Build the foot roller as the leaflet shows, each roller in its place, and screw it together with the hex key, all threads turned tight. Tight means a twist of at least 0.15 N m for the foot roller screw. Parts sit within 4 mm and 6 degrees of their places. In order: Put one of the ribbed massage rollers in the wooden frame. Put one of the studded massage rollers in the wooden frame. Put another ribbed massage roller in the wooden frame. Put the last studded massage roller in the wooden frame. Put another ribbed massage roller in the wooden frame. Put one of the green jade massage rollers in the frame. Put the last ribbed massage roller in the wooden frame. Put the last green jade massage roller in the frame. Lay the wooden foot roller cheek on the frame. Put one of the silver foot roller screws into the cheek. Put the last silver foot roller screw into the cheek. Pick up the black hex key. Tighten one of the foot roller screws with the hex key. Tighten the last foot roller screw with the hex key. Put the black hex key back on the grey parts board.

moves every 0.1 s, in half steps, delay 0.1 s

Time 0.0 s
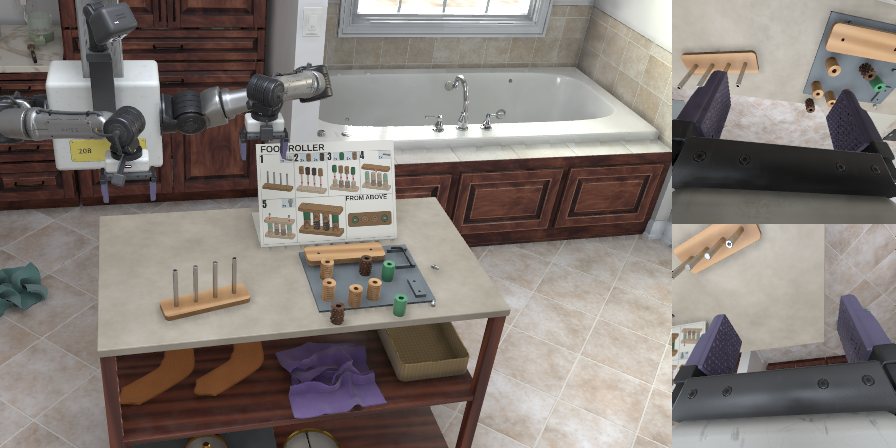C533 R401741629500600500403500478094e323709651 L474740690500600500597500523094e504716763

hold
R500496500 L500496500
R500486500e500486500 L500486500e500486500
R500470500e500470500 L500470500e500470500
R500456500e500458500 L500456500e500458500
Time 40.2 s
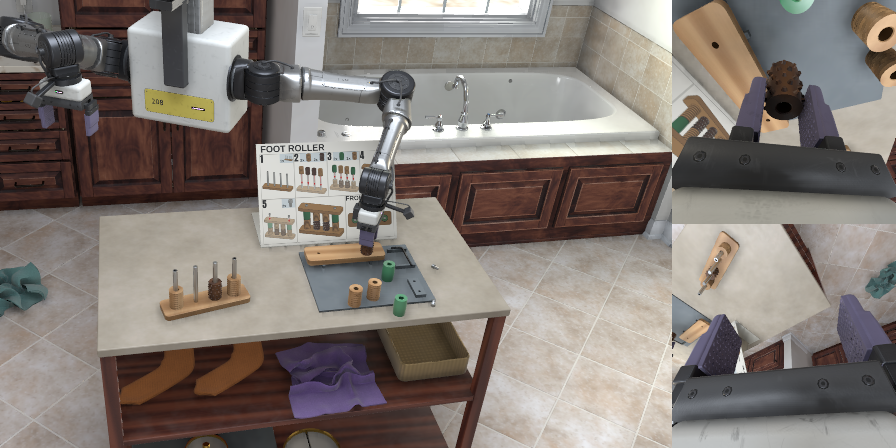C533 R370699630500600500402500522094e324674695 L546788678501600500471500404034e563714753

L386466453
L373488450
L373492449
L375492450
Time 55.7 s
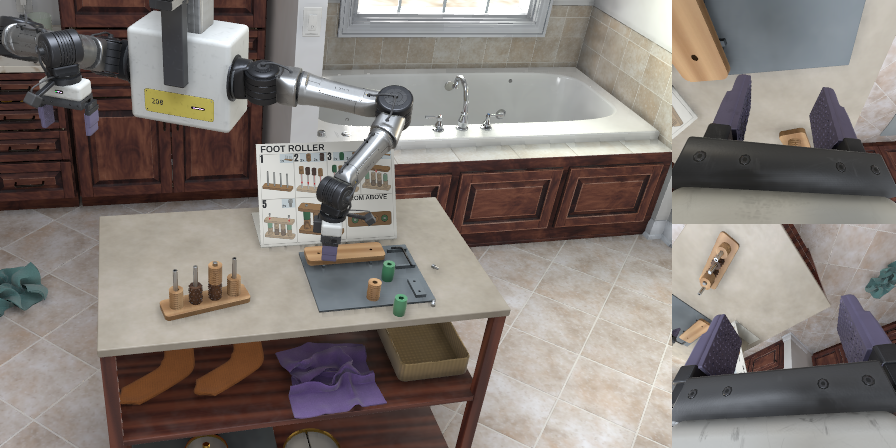C533 R370699630500600500402500522094e324674695 L529794664500600500496500400058e562714733

L623516538e507496564
L619516538e505494551
L610514533
L586510525
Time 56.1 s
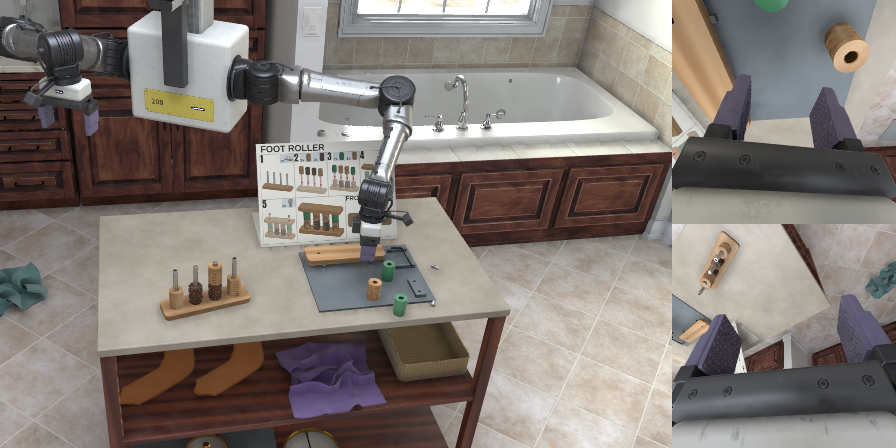C533 R370699630500600500402500522094e324674695 L554798672500600500496500400058e563713744

L562508517
L533504508
L514502502
L503500501
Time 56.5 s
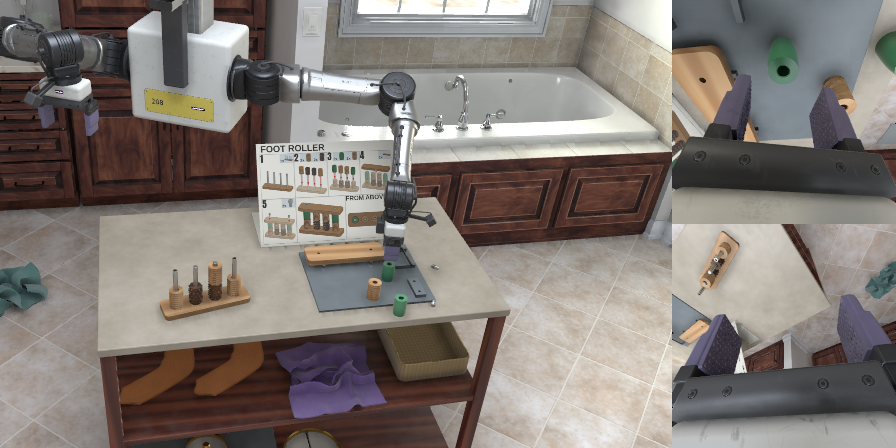C533 R370699630500600500402500522094e324674695 L565799675500600500496500400058e563713746

hold
hold
hold
L500512500
L500528500
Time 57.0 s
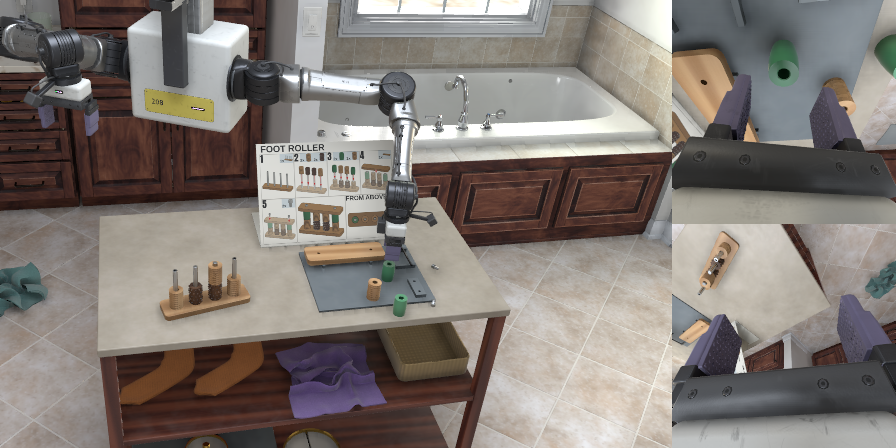C533 R370699630500600500402500522094e324674695 L565800675500600500496500400058e563713746

L500542500
L500548500
L500544500
L500534500500500500469
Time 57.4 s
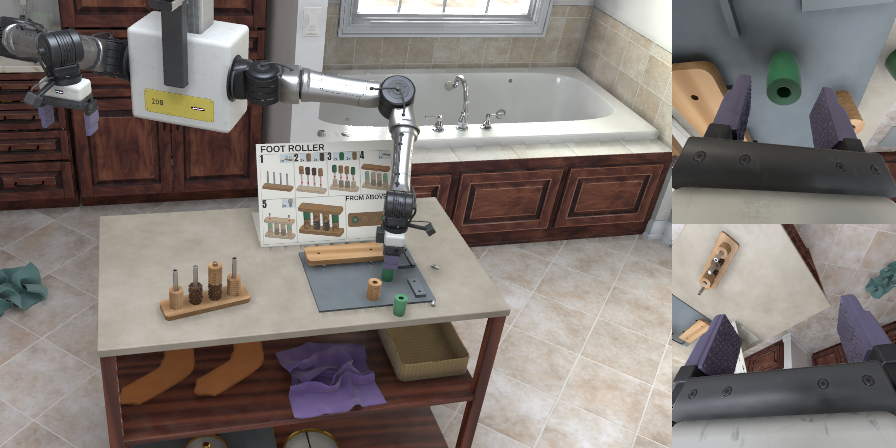C533 R370699630500600500402500522094e324674695 L565809675500600500496500400058e563714740

L500518500
L500508500
hold
hold
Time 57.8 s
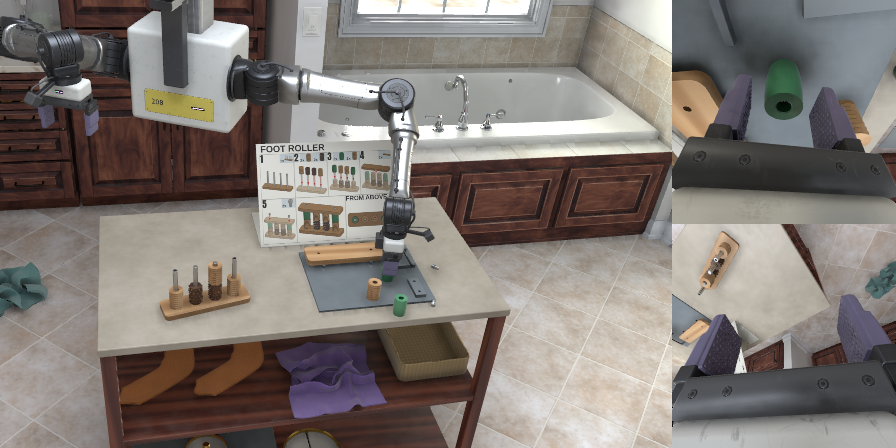C533 R370699630500600500402500522094e324674695 L565811675500600500496500400048e562714739

hold
hold
hold
hold
L500478500
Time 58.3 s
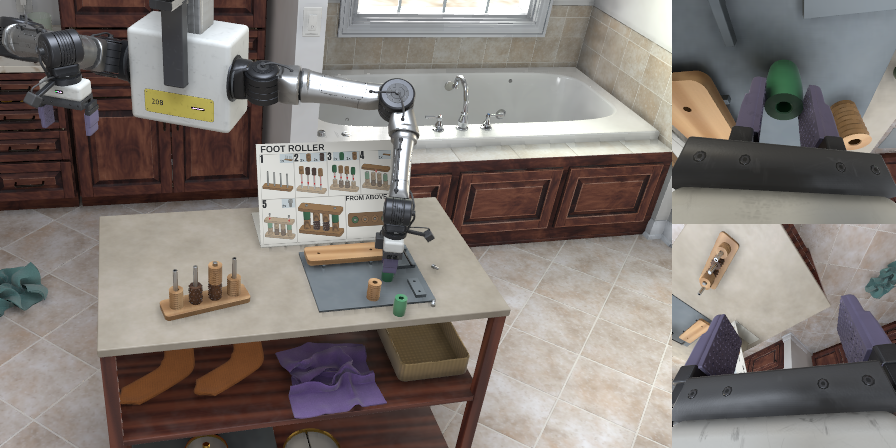C533 R370699630500600500402500522094e324674695 L565811675500600500496500400034e562714739

L500454500500500500490
L500422500e505492547
L492404497e502496550
L455412486
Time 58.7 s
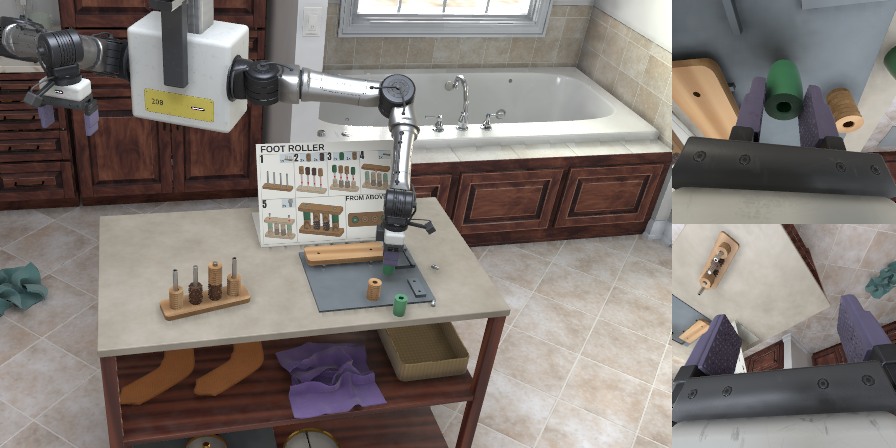C533 R370699630500600500402500522094e324674695 L565800675500600500497500400034e563713747

L414436475
L386460467
L376476465
L373482464
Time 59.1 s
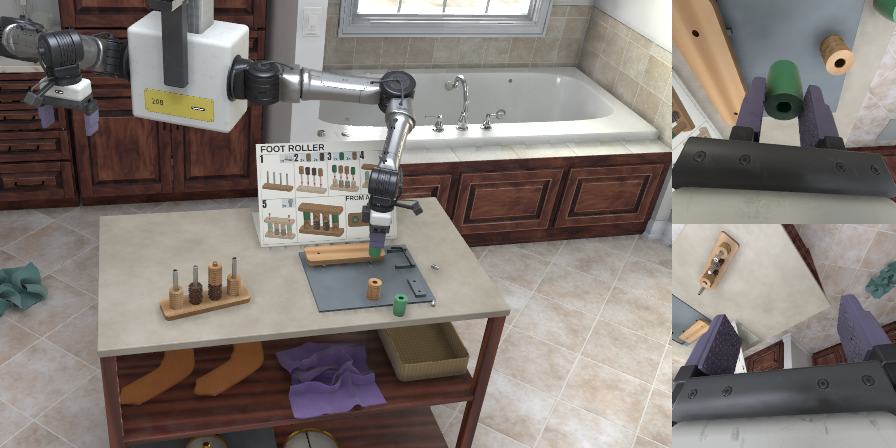C533 R370699630500600500402500522094e324674694 L547788670501600500497500400034e563712743

L373484464
L373482464
L373482464
L373482464
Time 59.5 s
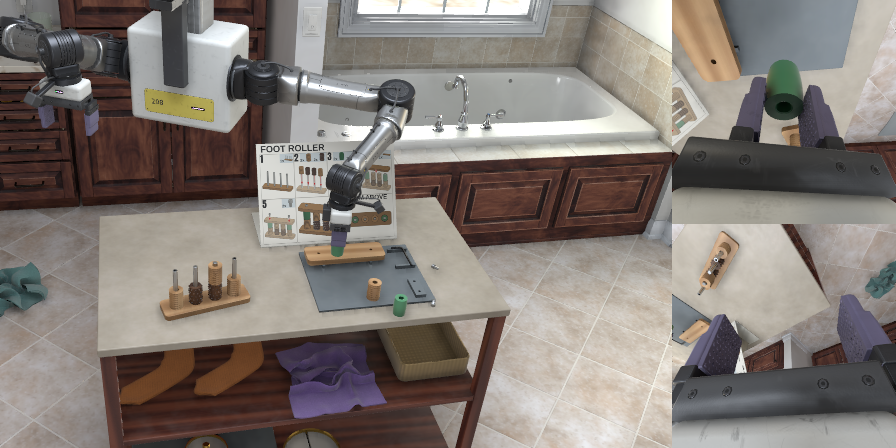C533 R370699630500600500402500522094e324674695 L521784662501600500497500400034e560714727

L373484464
L374484466e459508393
L374482466e449502391
L373480464e440502391
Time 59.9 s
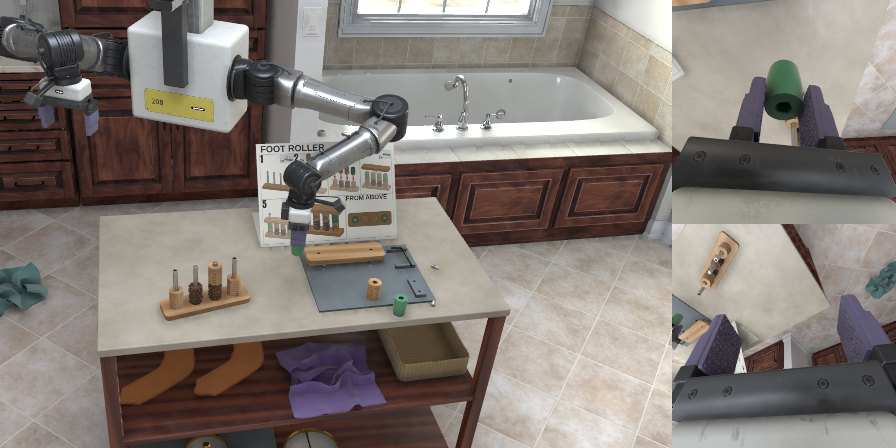C533 R370699630500600500402500522094e324674694 L494781655501600500497500400034e552716705

L374484466e430504392
L380484467e428502402
L391484468e427498413
L415488477
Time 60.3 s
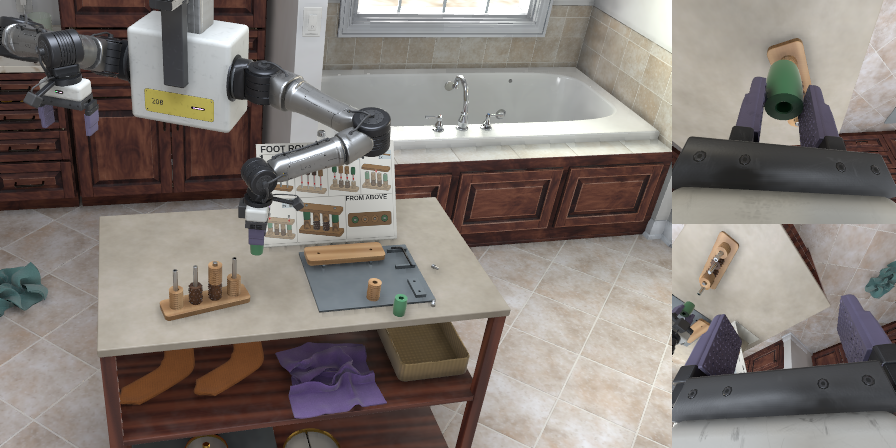C533 R370699630500600500402500522094e324674694 L469777648500600500497500400034e537717685

L439492485
L467494492
L487498495
hold
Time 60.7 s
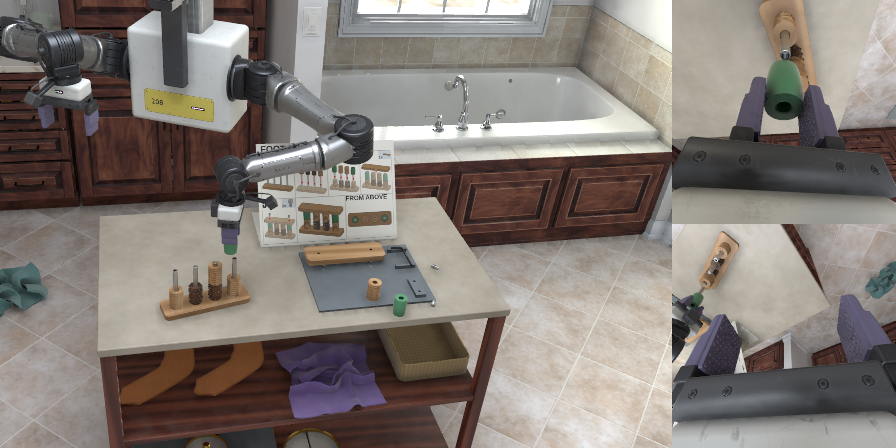C533 R370699630500600500402500522094e324674695 L457776645500600500497500400034e531717679

hold
hold
L512508501
L521520503
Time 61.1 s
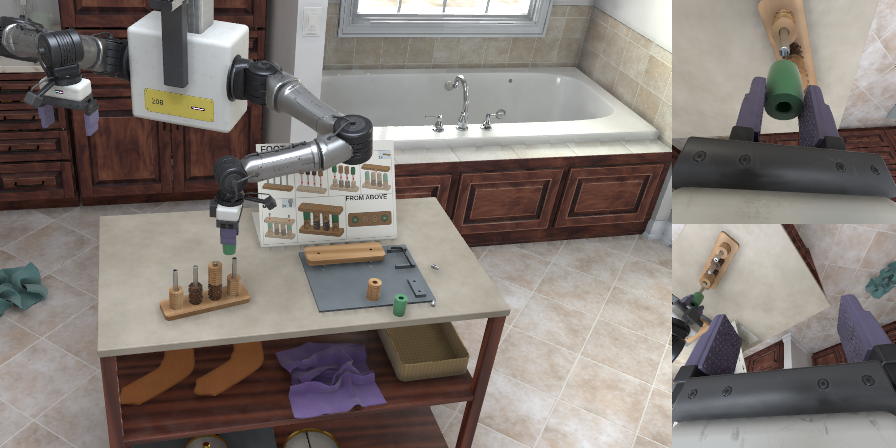C533 R370699630500600500402500522094e324674695 L458776645500600500496500400034e531717679

L521526503
L510526502
L502526499
L500530500
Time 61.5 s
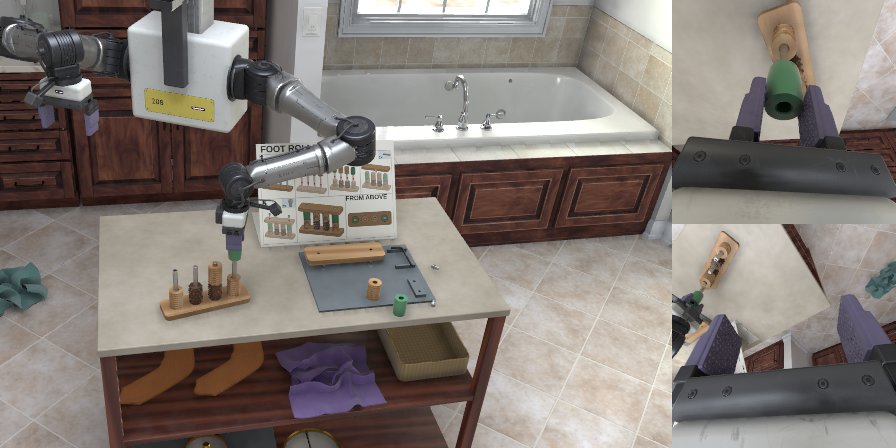C533 R370699630500600500402500522094e324674695 L461782645500600500497500400034e533719680

L500546500
L500558500
L500558500
L500546500
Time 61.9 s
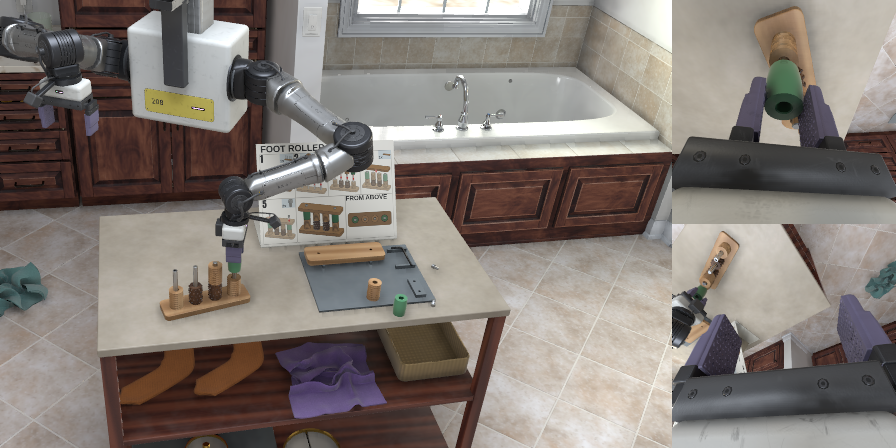C533 R370699630500600500402500522094e324674694 L461793645500600500496500400034e531724680

L500526500
hold
L500498500501500502500
hold
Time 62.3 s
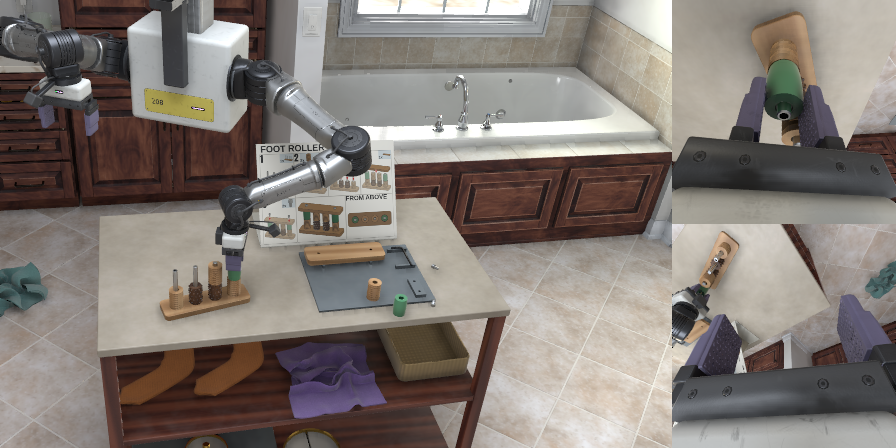C533 R370699630500600500402500522094e324674694 L461796645500600500496500400034e531725680

hold
L500500500500500500510
L500500500500500500507
hold
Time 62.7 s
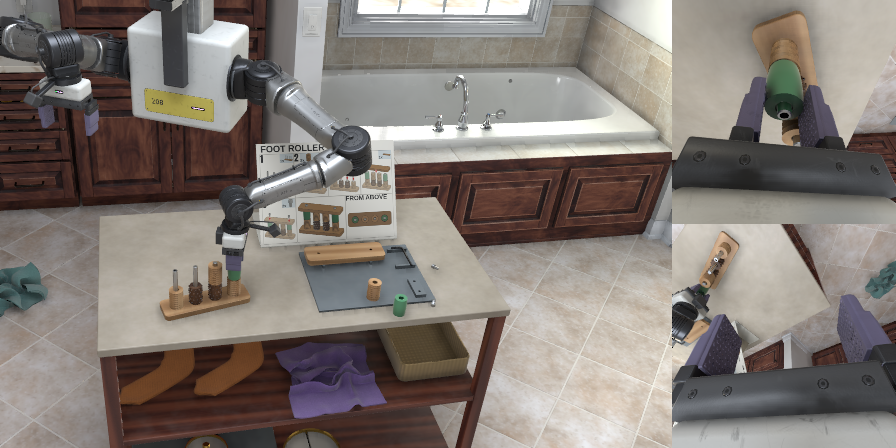C533 R370699630500600500402500522094e324674695 L461796645499600500497500400038e531726680

hold
hold
hold
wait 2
L500478500
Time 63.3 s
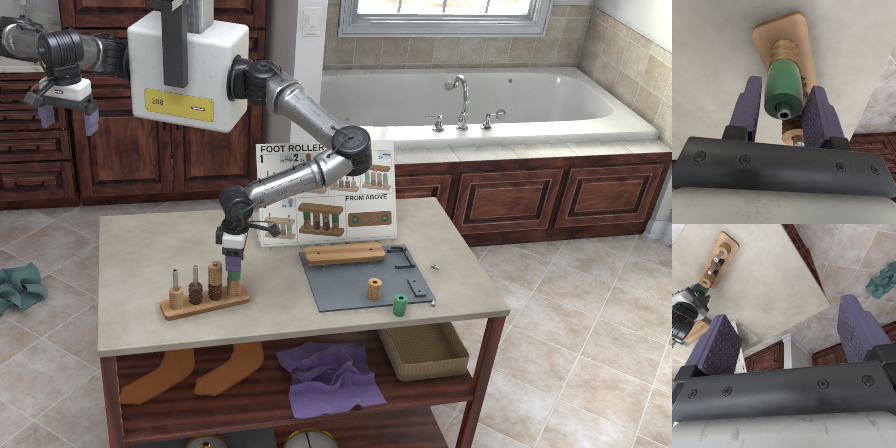C533 R370699630500600500402500522094e324674695 L461796645499600500497500400041e531725680

L504456500500500500517e512474505
L530446501
L562452503
L596478509
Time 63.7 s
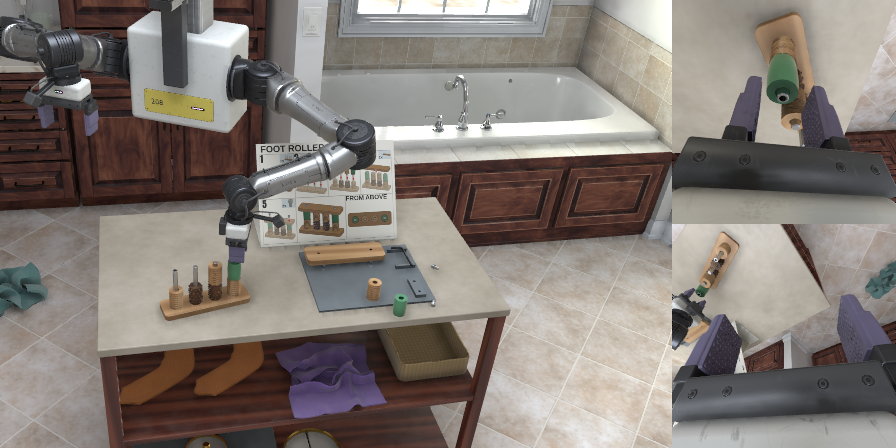C533 R370699630500600500402500522094e324674695 L467787646499600500496500400041e536720684

L618504509
L628520511
L630522510
L630522510
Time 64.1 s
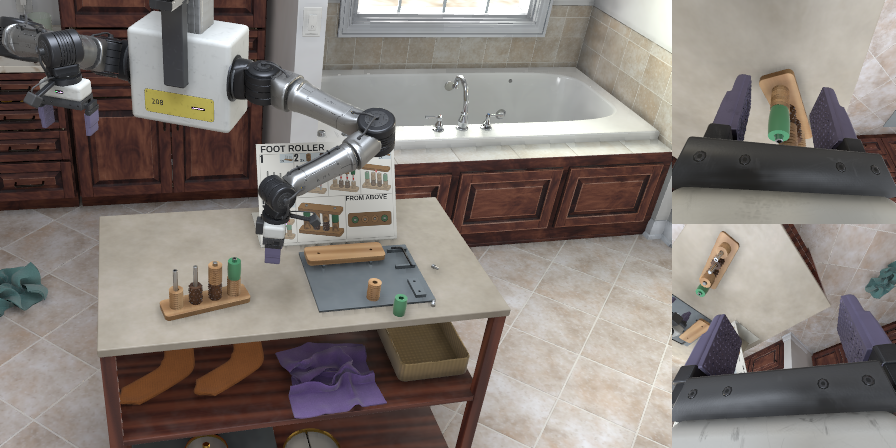C533 R370699630500600500402500522094e324674695 L492789648499600500496500400058e550719701

L630520510499500498500
L630520510
L631522509
L630522510
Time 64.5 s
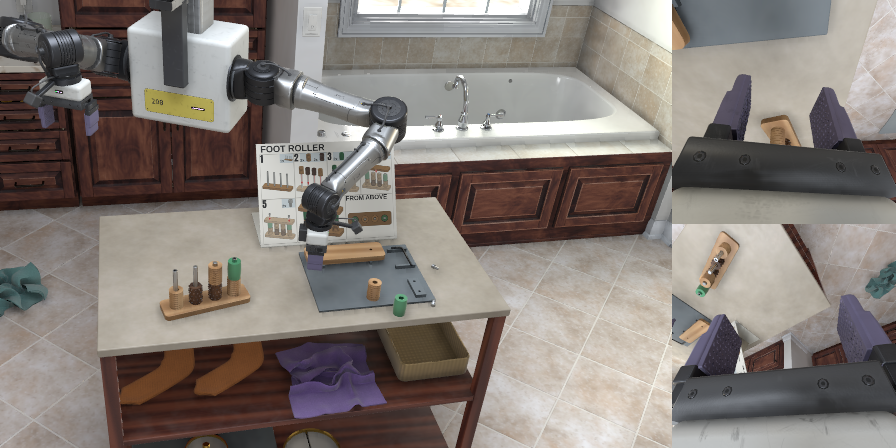C533 R370699630500600500402500522094e324674695 L520793650500600500496500400058e557717716

L630520510
L622518509
L614518509
L588514508
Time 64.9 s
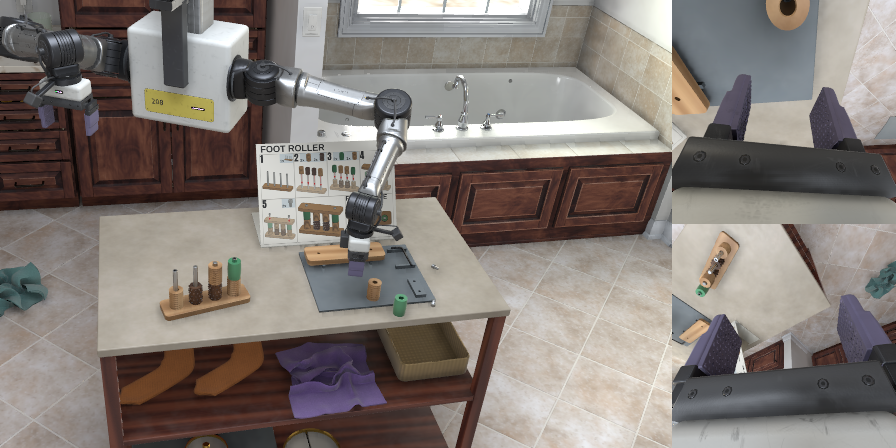C533 R370699630500600500402500522094e324674695 L545798652500600500496500400058e559716724

L563510505
L534506501
L513502500
hold
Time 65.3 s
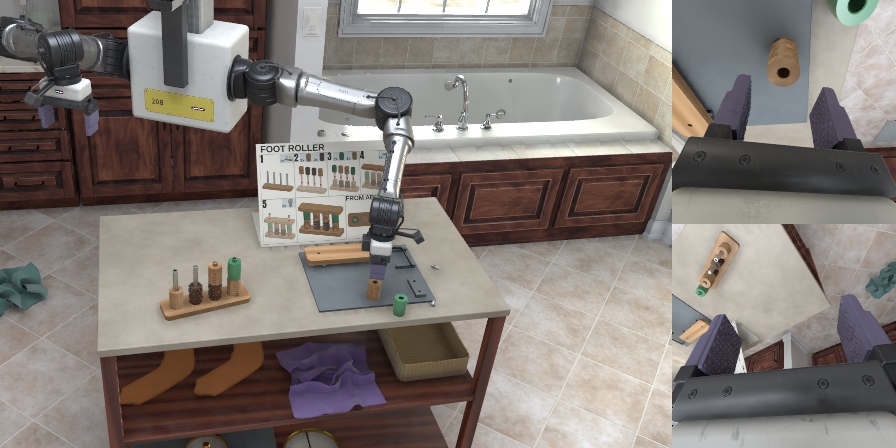C533 R370699630500600500402500522094e324674695 L554799653500600500496500400058e560716725

hold
L500514500
L500528500
L498542501
L498548501
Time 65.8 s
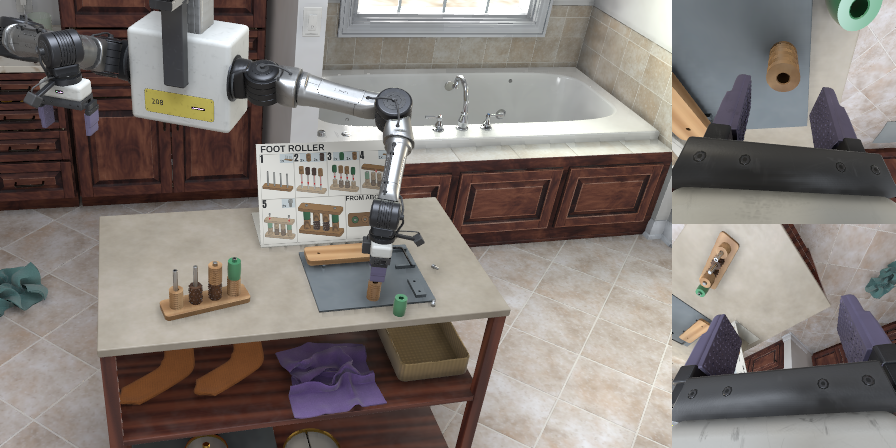C533 R370699630500600500402500522094e324674695 L554803653500600500496500400058e559717723

L500544500
L500534500500500500469
L500518500
L500508500
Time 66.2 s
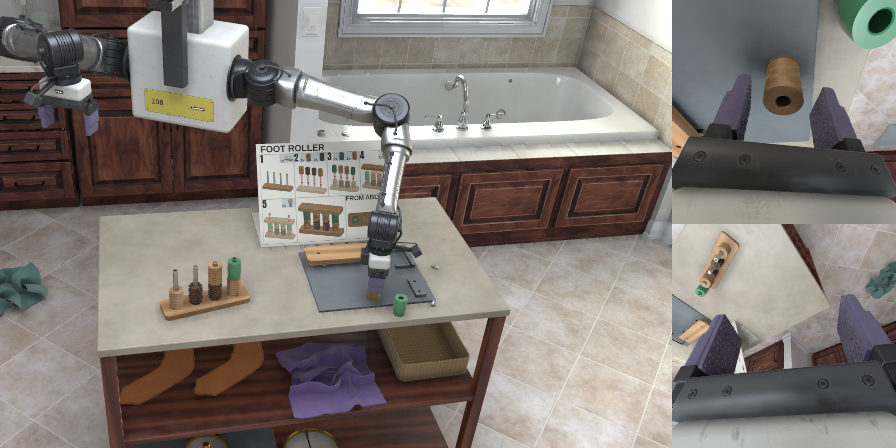C533 R370699630500600500402500522094e324674695 L554811653500600500496500400058e558719720

hold
L500502500
hold
hold
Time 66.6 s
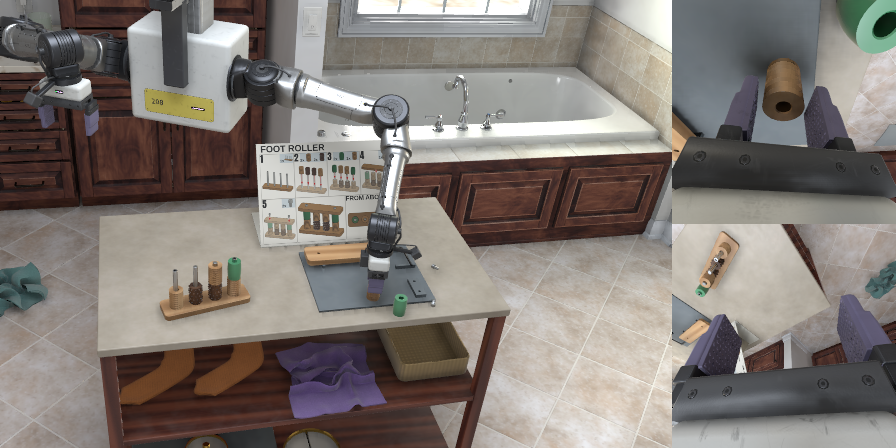C533 R370699630500600500402500522094e324674695 L554812653500600500496500400037e558719720

hold
hold
L500478500
L500454500500500500490
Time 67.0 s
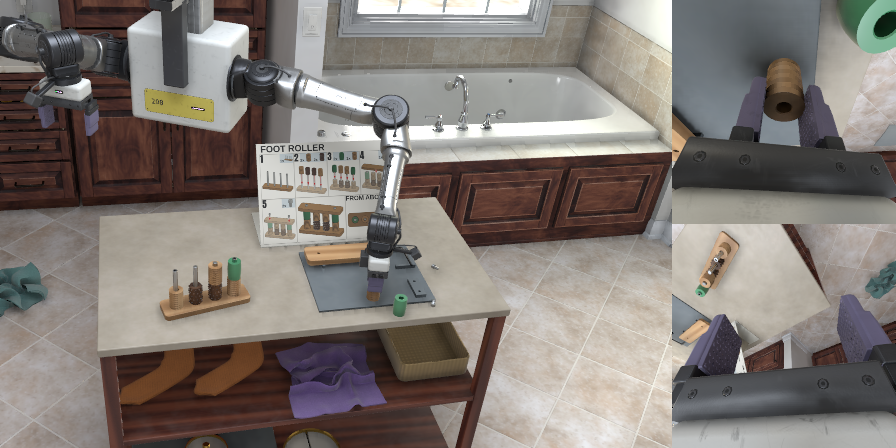C533 R370699630500600500402500522094e324674695 L554810653500600500496500400034e558718720

L500424500
L493408499
L459414493
L420434486
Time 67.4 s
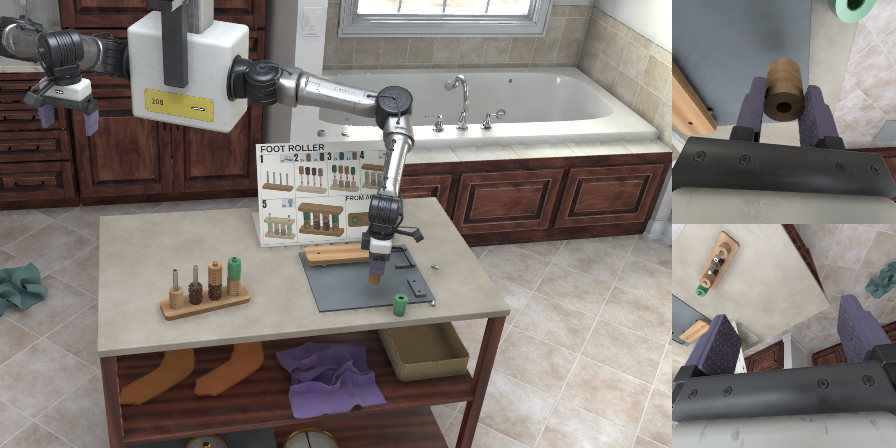C533 R370699630500600500402500522094e324674694 L551793652500600500497500400034e560714727

L388460481
L377478480
L372486480
L372486480
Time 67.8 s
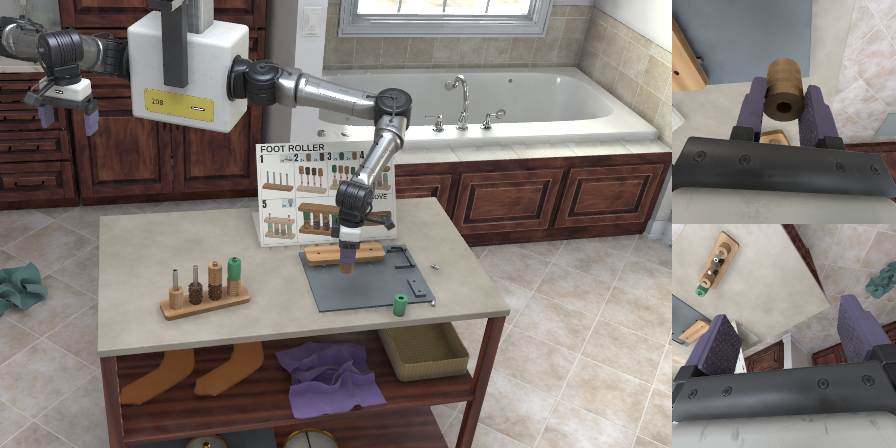C533 R370699630500600500402500522094e324674695 L527787648500600500496500400034e558716720

L372486480
L372486480e469512428
L374486479
L374484479
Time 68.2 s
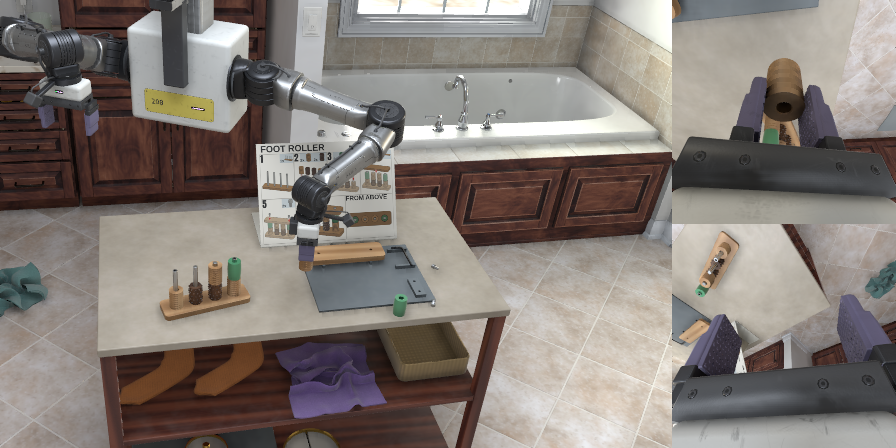C533 R370699630500600500402500522094e324674695 L500784644500600500497500400034e552719705

L374486479
L374484479
L375484481
L375484481500500500500e424506417
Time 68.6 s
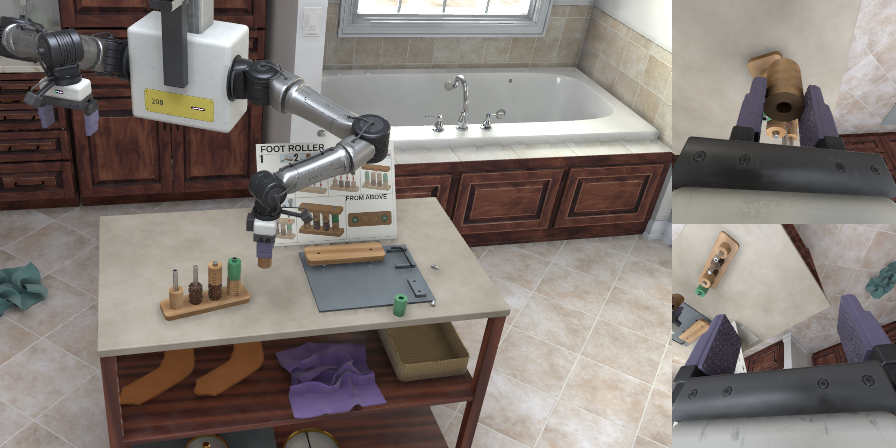C533 R370699630500600500402500522094e324674695 L474781640500600500496500400034e539723687

L374486479e416504419
L374486479e412504425
L382486482e409504433
L392486484
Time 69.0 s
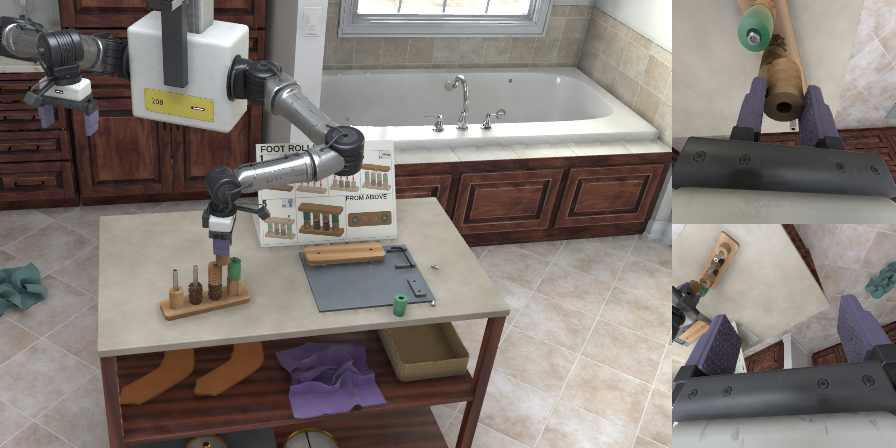C533 R370699630500600500402500522094e324674694 L448778636500600500497500400034e521723672

L415490486
L440494491
L467496496
hold
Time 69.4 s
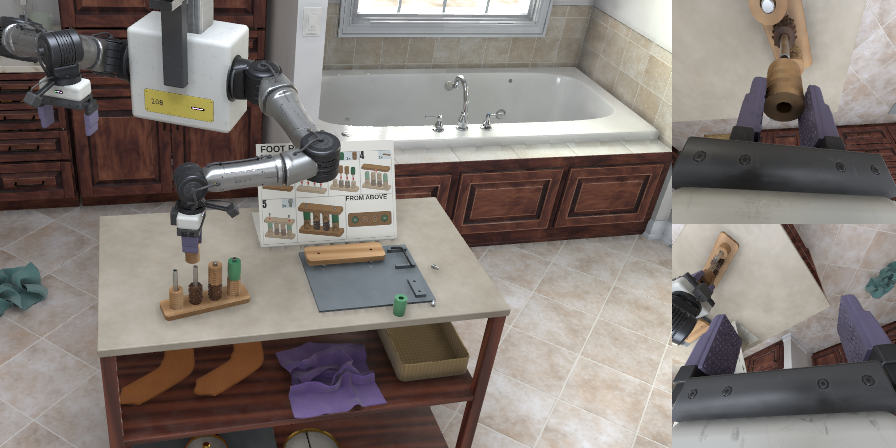C533 R370699630500600500402500522094e324674695 L434776634500600500497500400034e509724665

L497500499
hold
L500500500
hold
hold
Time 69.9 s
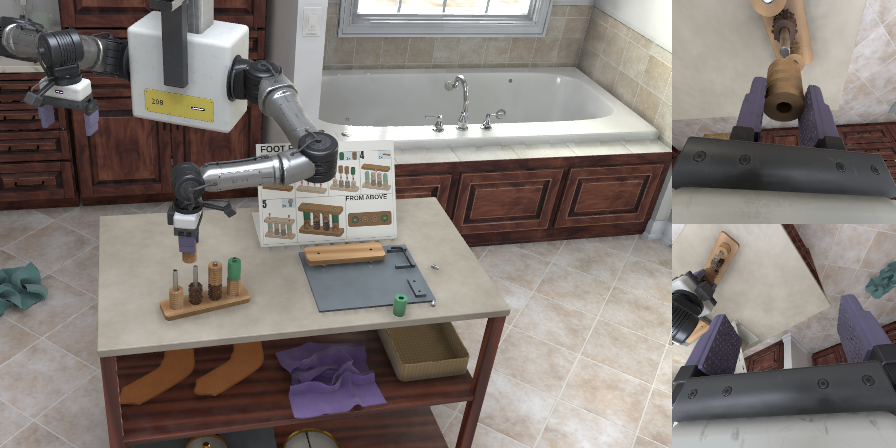C533 R370699630500600500402500522094e324674695 L434776634500600500497500400034e509724665

hold
L512510501
L523520502
L521526503501500502500
L510526502
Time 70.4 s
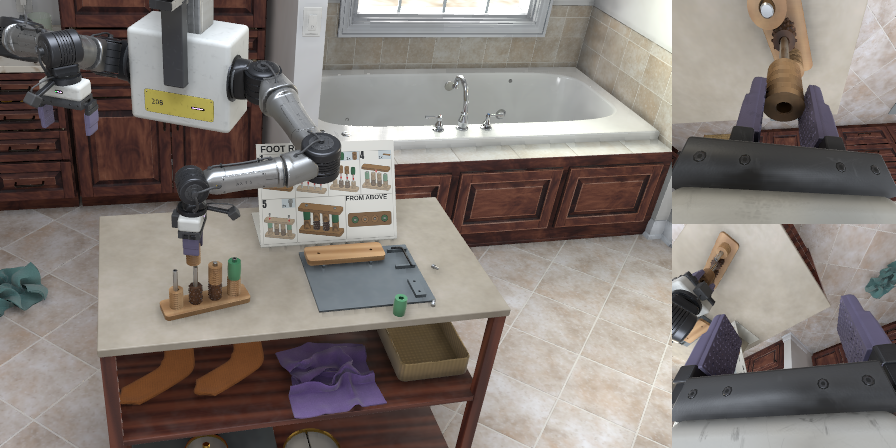C533 R370699630500600500402500522094e324674695 L437780634500600500496500400034e512726667

L502526499
L499532498
L500546500
L500560500
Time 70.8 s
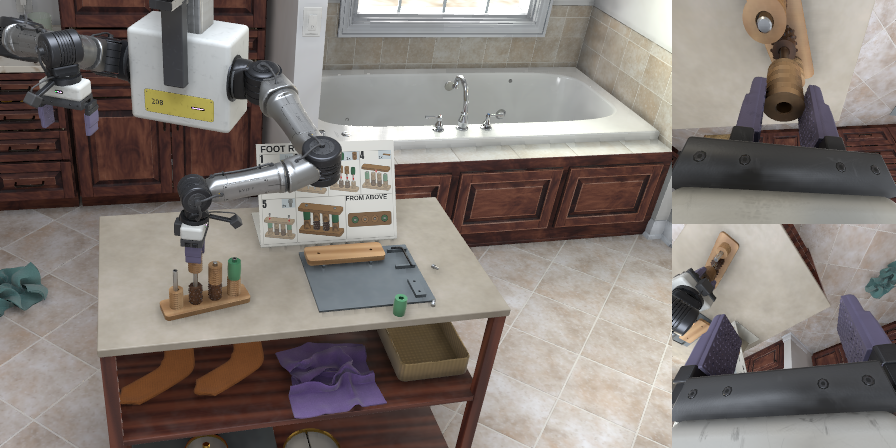C533 R370699630500600500402500522094e324674695 L437787634499600500496500400034e511729667

L500558500
L500546500e493512499
L500526500e497502499
Le500500500
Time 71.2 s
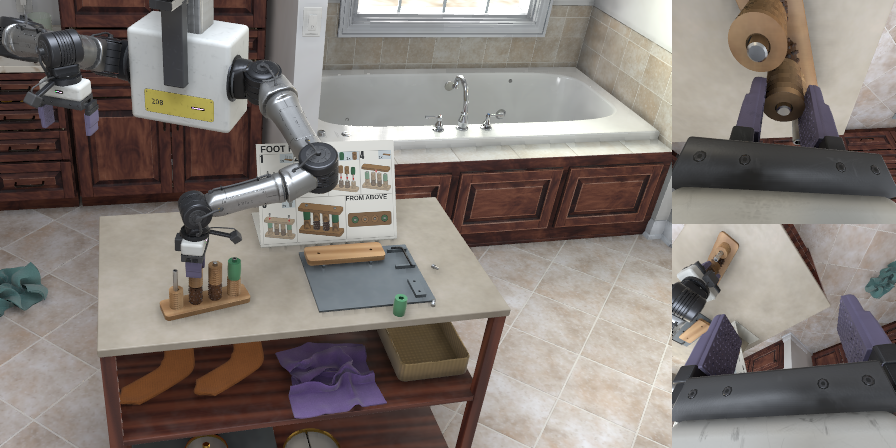C533 R370699630500600500402500522094e324674695 L437797634499600500496500400034e510733667

hold
hold
L500500500500500500510
L500500500500500500507
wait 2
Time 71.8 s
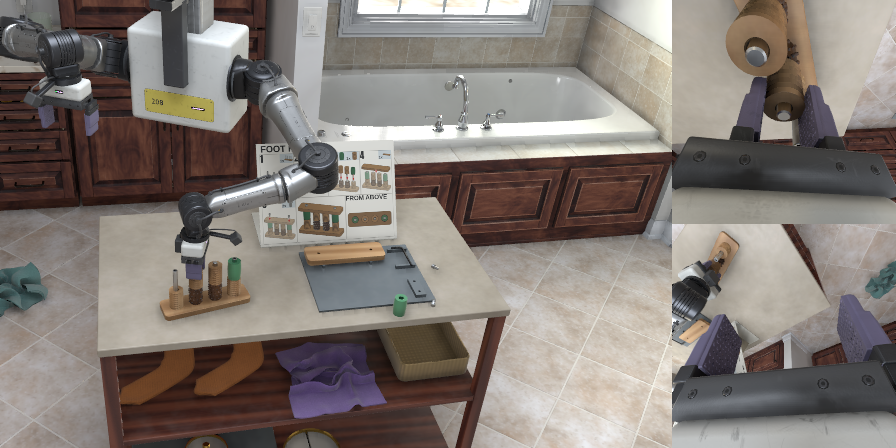C533 R370699630500600500402500522094e324674695 L438797634499600500496500400040e510733667

hold
hold
hold
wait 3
L500478500
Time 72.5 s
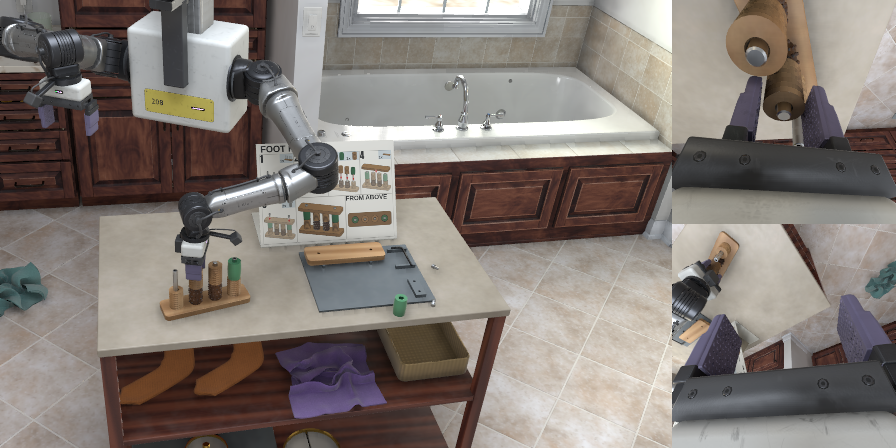C533 R370699630500600500402500522094e324674695 L438797634499600500496500400041e510733667

L504456500500500500518
L527442500
L557448503
L593472504
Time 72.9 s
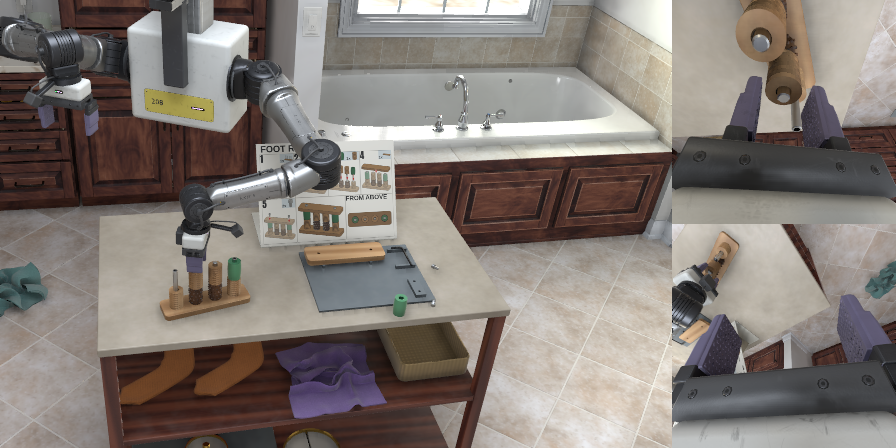C533 R370699630500600500402500522094e324674695 L441788634499600500496500400041e516728669

L619500507
L631516508
L632518507
L630516506e574482571
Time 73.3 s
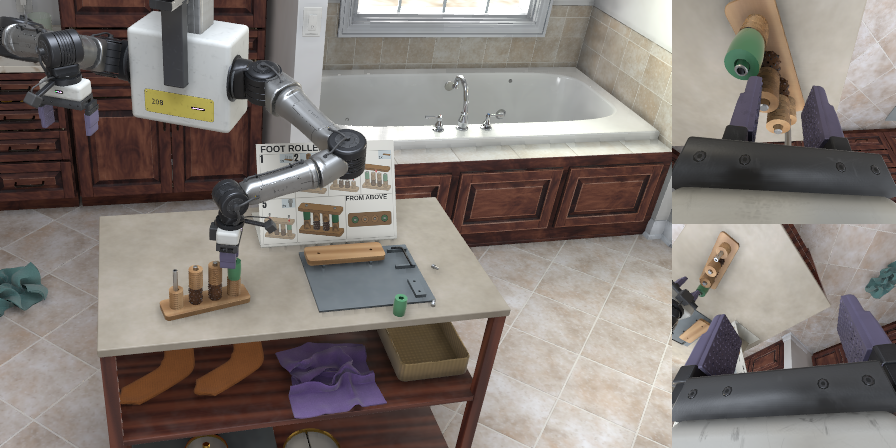C533 R370699630500600500402500522094e324674695 L465787635499600500496500400048e534726683

L630518506
L631516505499500498500
L630518506
L630516506
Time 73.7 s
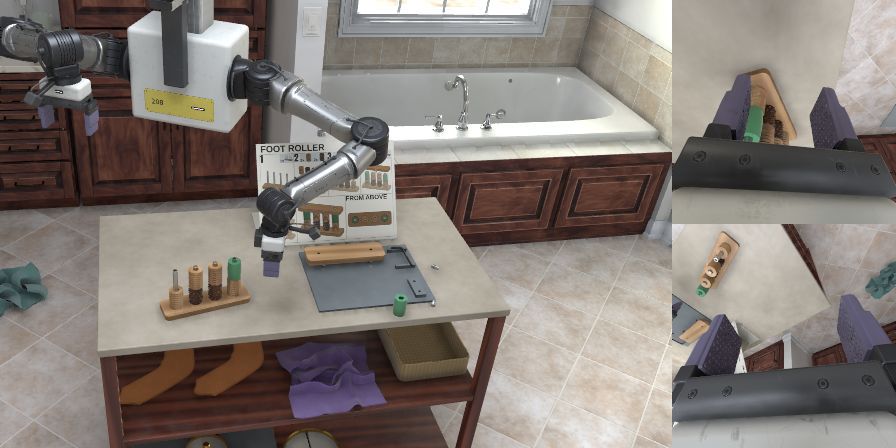C533 R370699630500600500402500522094e324674695 L493791636500600500496500400059e546723697

L630516506
L630516506
L630516506
L630516506
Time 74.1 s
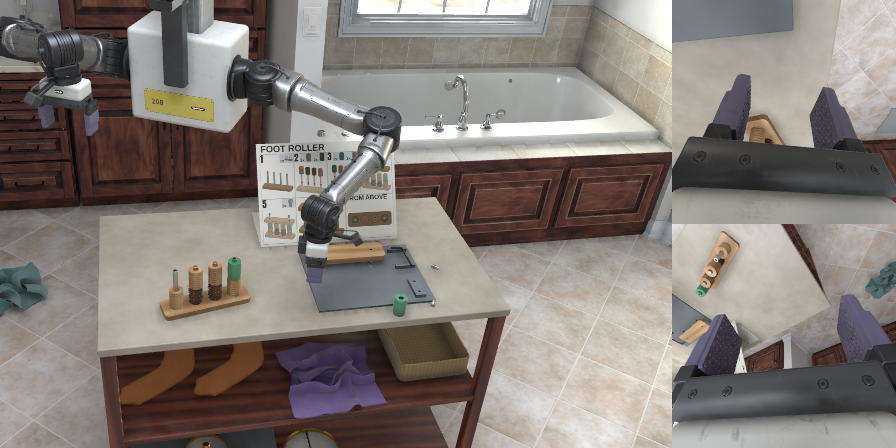C533 R370699630500600500402500522094e324674695 L520794638500600500496500400059e553721708

L630516506
L630516506
L630516506
L622516505
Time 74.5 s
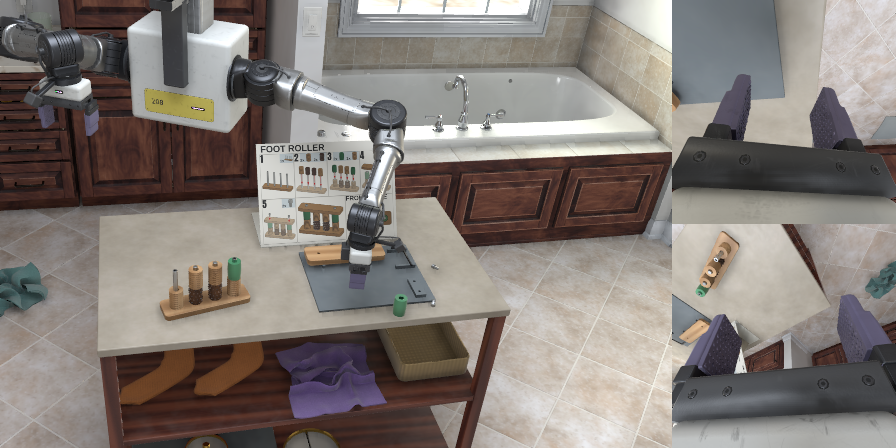C533 R370699630500600500402500522094e324674695 L547798639500600500496500400059e556720714

L611514504
L589512504
L563508502
L534504501
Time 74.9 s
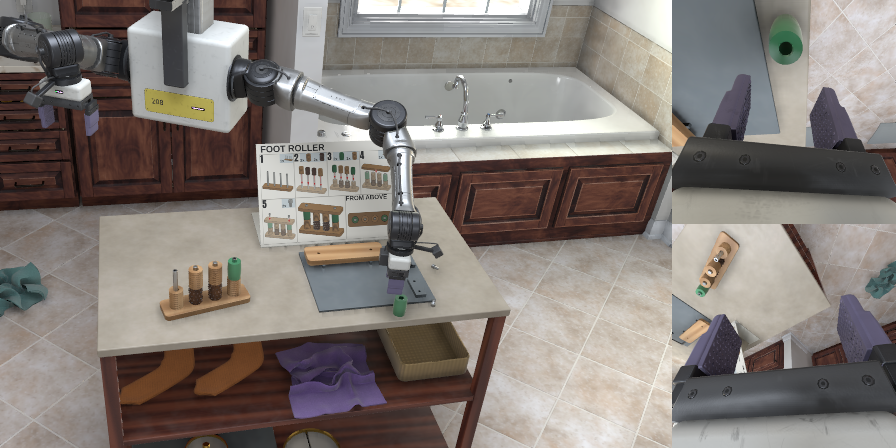C533 R370699630500600500402500522094e324674695 L568800640500600500496500400059e555721713

hold
L502502499
hold
L500500500
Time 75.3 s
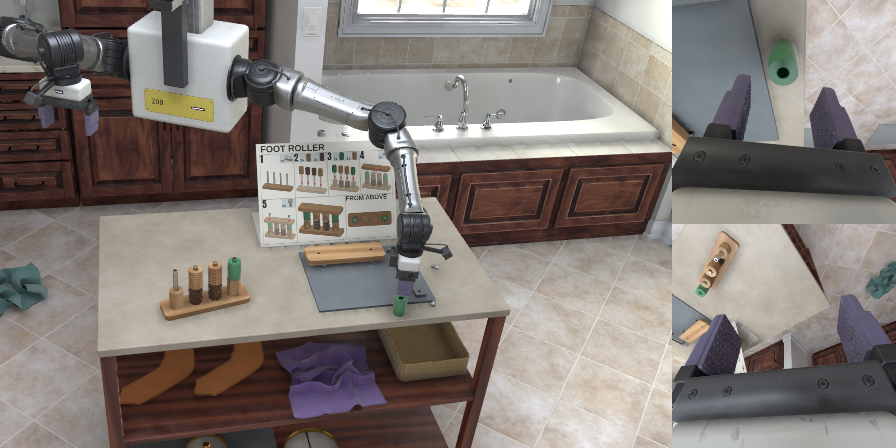C533 R370699630500600500402500522094e324674695 L571801640500600500496500400059e555722713

hold
L500502500
L500512500
L498526501e496502487
L498542501
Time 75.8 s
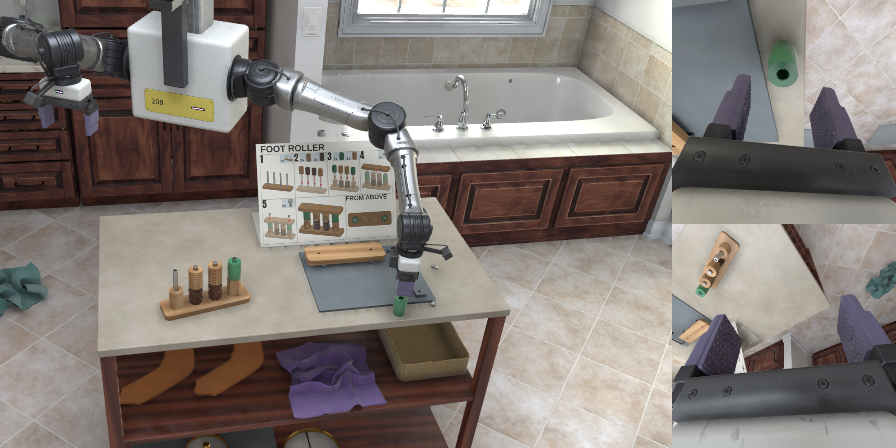C533 R370699630500600500402500522094e324674695 L571802640500600500496500400059e555722712

L497548499
L501546502
L500534500500500500469
L501520502
